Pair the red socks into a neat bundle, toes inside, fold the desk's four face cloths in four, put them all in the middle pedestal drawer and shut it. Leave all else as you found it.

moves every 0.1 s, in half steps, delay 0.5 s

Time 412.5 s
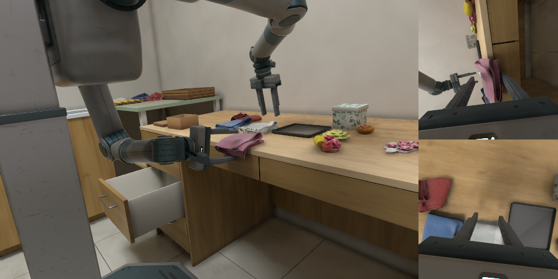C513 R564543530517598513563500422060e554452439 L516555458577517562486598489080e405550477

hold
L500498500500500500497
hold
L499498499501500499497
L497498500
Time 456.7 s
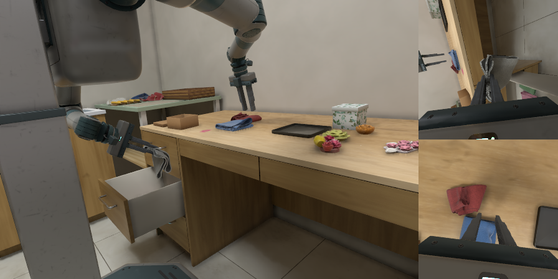C513 R544539553519597515563500422040e532454459 L436565497566553553458585467011e341511525

L447546566492500512500
L449548567492500509500
L450550565493500507500
L450554568495500506500
L452560572496500507500
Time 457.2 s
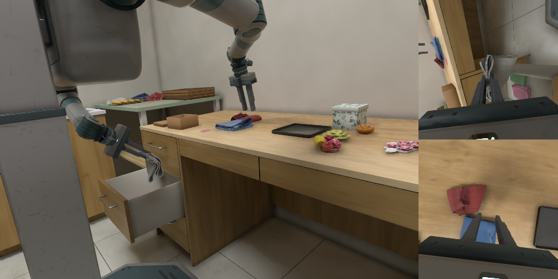C513 R544539553519597515563500422040e532454459 L425575511561563549451578461011e334494535

L458566575
L470570573e511496512
L490574566
L512576556500500500500
L534576549503500497500
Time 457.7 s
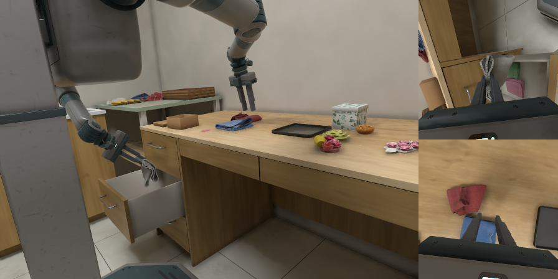C513 R544539552519597515563500422040e532454459 L415586526558568546447574458011e331483539

L547574547504498496500
L554570545505498494500
L555564543507500493500
L552558541508500491500
L548554537508500491500
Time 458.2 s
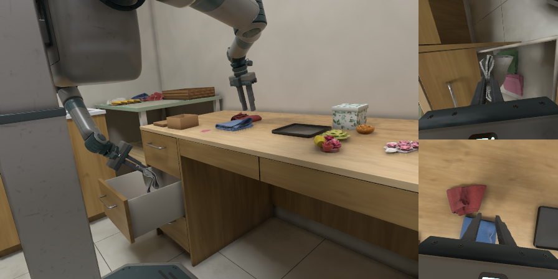C513 R544539553519597515563500422040e532454459 L414602540558568546447574458011e335488539

L546550538508498491500
L548548540507500493500
L551548539507500493500e554554487
L554546542508500494500
L557546545508500494500
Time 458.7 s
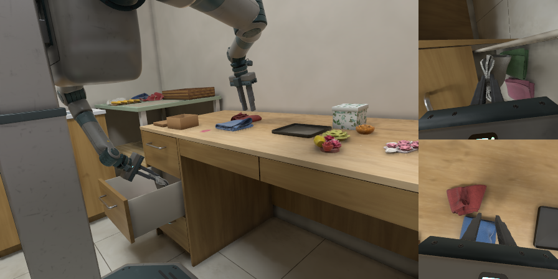C513 R544539553519597515563500422040e532454459 L425616550562562549452579461011e344502536

L560546547505500494500
L551538539504498496500
L531522525503498497500
hold
hold
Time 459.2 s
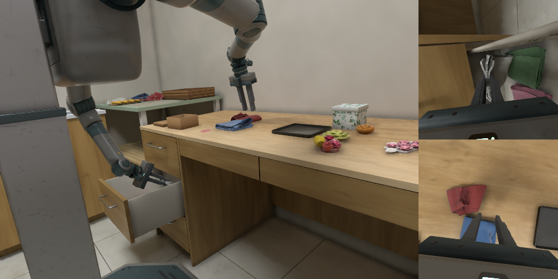C513 R544539553519597515563500422040e532454459 L436627558565555552457583466011e354514532

hold
hold
hold
hold
hold
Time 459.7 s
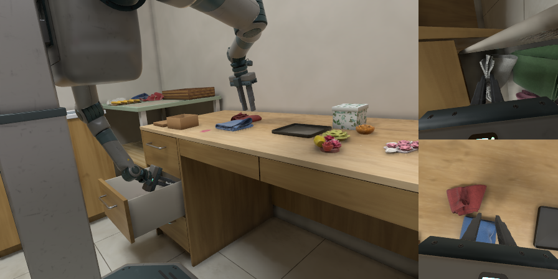C513 R544539553519597515563500422040e532454459 L442633564566553553459585467011e362520530

hold
L493498493
L485498487499500501500
L479500481
L475504477496500504500
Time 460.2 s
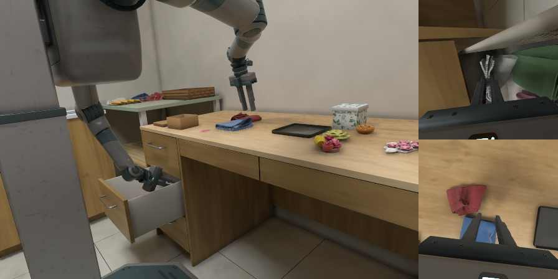C513 R544539552519597515563500422040e532454459 L442633564566553553459585467011e362520530

L470508476496500507500
L467512474494500510500
L466514470491502513500e489488509
L463520467488500513500e491486510
L461524466487500515500e492488509
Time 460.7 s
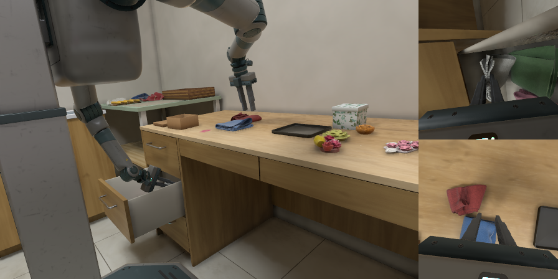C513 R544539553519597515563500422040e532454459 L439633561565555553458584466011e360519530

L458530466485500516500
L461534466484500518500
L463536467484500521500
L466538470484500521500
L467536474484500521500
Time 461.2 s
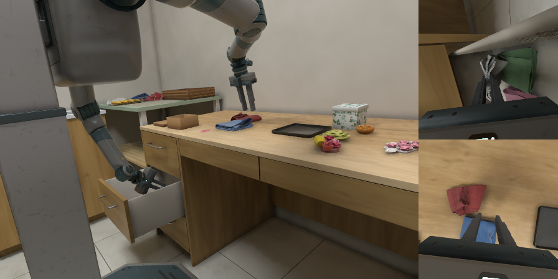C513 R544539553519597515563500422040e532454459 L432637555560564549450577460011e357517531

L472536475483500519500
L475532477484500518500
L479526481487500515500
L484520485488500513500
L487514488492500512500
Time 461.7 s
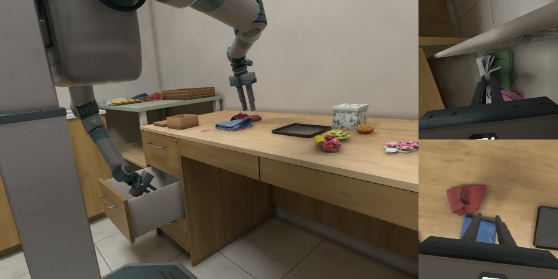C513 R544539552519597515563500422040e532454459 L424645549550576541441565452011e357516531

L490512491494500510500
L494506495496500507500
L497502497496500504500
hold
hold
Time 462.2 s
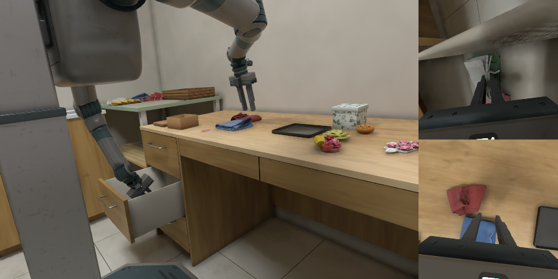C513 R544539553519597515563500422040e532454459 L420651546542585533434553447011e359516533

hold
hold
hold
hold
hold
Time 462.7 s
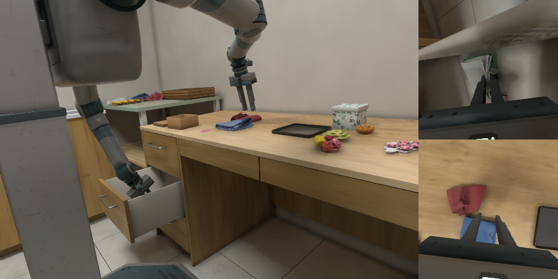C513 R544539552519597515563500422040e532454459 L419652545539586531433550446011e360515534

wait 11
L501488499499500501500
L503478500497500503500
L503468503496500504500
L503466503495500506500
L501466501
L503468500496500504500
L500478497
L500486500
hold
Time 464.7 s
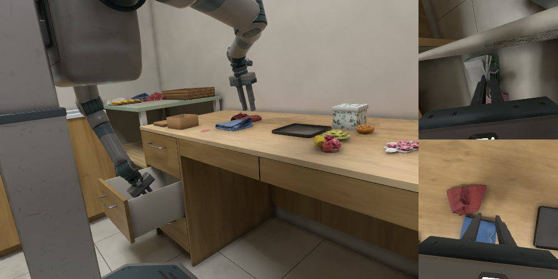C513 R544539553519597515563500422040e532454459 L419648545537588530432548445011e360512537

hold
hold
hold
L501508501504500496500
L503518503508500491500
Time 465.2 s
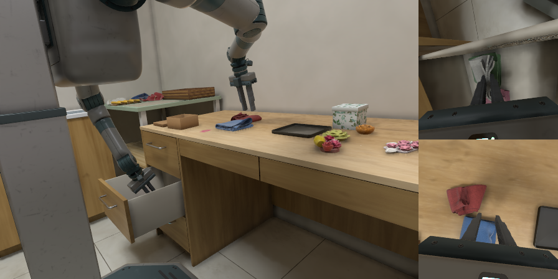C513 R544539553519597515563500422040e532454459 L420644545536589528431546444011e360508540

L504526501511500488500e498538466
L504524501512500489500
L504520504511500491500
L506518502507500493500
L506514505507500493500
L507512504505500494500
L510510506
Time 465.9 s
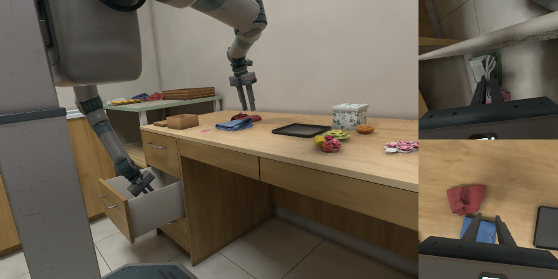C513 R544539552519597515563500422040e532454459 L420648546541585533434552446011e359513536

L509508508503500497500
hold
hold
L503500500
hold
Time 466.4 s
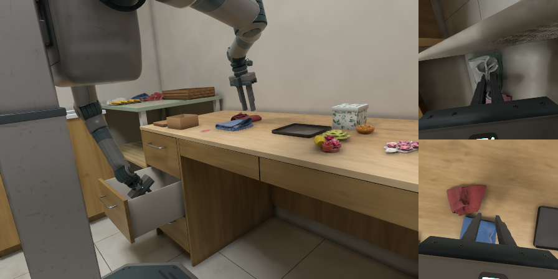C513 R544539552519597515563500422040e532454459 L422651547545582536436558449011e360518531

hold
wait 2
L494490495499500501500
L488480489497500503500
L485468490
L488462489
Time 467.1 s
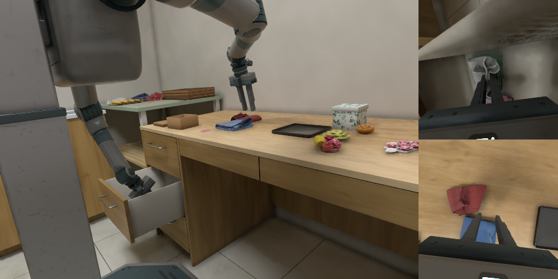C513 R544539552519597515563500422040e532454459 L423652548545581537437558449011e360519530

L496450496504500496500
L503442500508500491500
L507434507515500484500
L515432510519500479500
L518434513520500475500e477490493
L524442516520498475500e485498492
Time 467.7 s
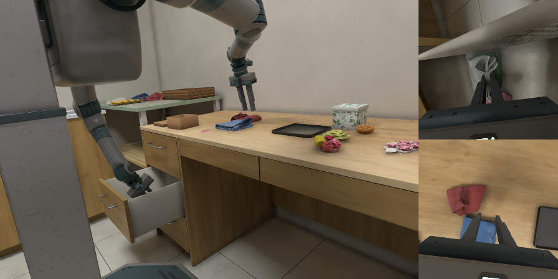C513 R544539553519597515563500422040e532454459 L421647546544582536436557448011e357514534

L527448521520496475500
L531456522521494476500
L534460528521494476500
L536466529520494478500
L525478520515494484500
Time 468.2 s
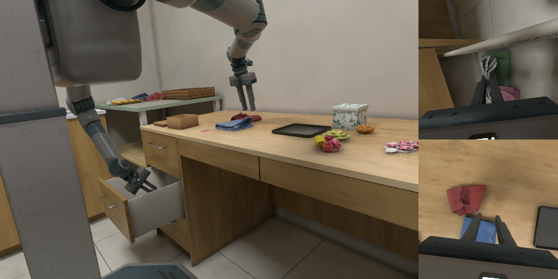C513 R544539552519597515563500422040e532454459 L423634548554572544444569455011e350510533

L516488509
L506494502
hold
L499496499501500499500
hold
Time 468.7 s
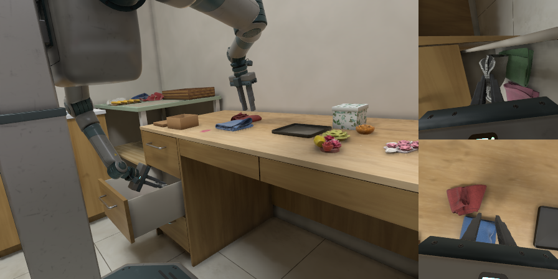C513 R544539552519597515563500422040e532454459 L430626554562556555458583463011e351514530

hold
L501498499
hold
L501498499
hold
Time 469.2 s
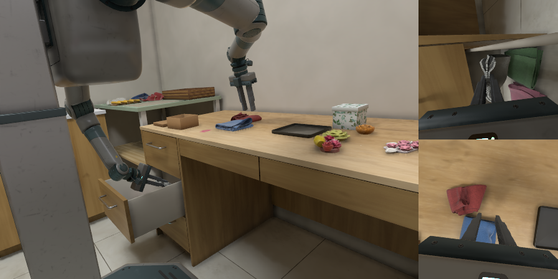C513 R544539553519597515563500422040e532454459 L431625554563553557461585465011e351515530

hold
hold
hold
L515504510501500499500
L528510522503500497500
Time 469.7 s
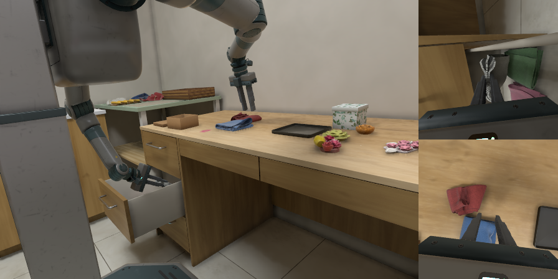C513 R544539552519597515563500422040e532454459 L431626554563553557461585465011e351515530

L540514530
L542514531503500497500
L542514531
L542514531
L534514530501500499500
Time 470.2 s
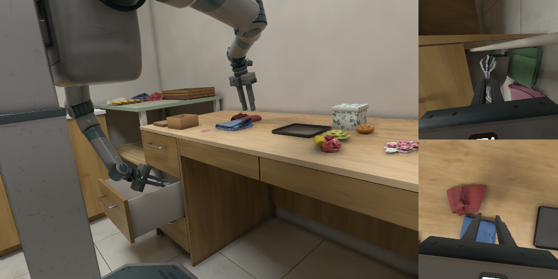C513 R544539552519597515563500422040e532454459 L432626555563552557461585465011e353516529

L528516522
L513514512
L503512500499502501500
L488512489496502504500e506496505
L482512484493504507500
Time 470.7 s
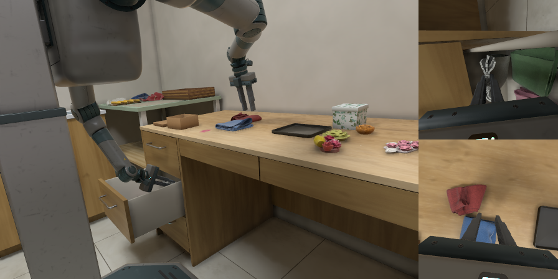C513 R544539553519597515563500422040e532454459 L441630562564551557462586466011e360520529

L475512477492504509500
L469516472492504512500
L463518467491502513500
L458520466488502513500
L458522466487504515500
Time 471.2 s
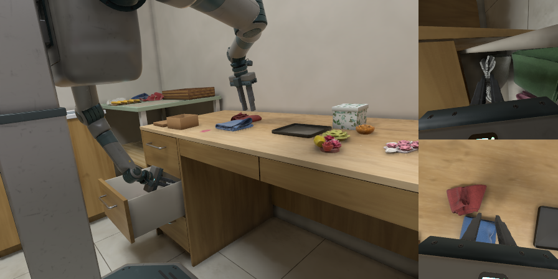C513 R544539553519597515563500422040e532454459 L442633564564552556461585465011e362521529

L458526466487504515500
L463528467487504515500
L464530468485502516500
L469532472487502518500
L472532475487500518500
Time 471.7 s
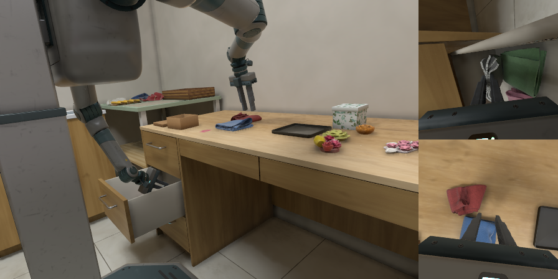C513 R544539552519597515563500422040e532454459 L435637558560562551453579460011e359518530

L476530479488500516500
L479526481488500513500
L482522484491500510500
L485520487492500509500
L488516489493500507500
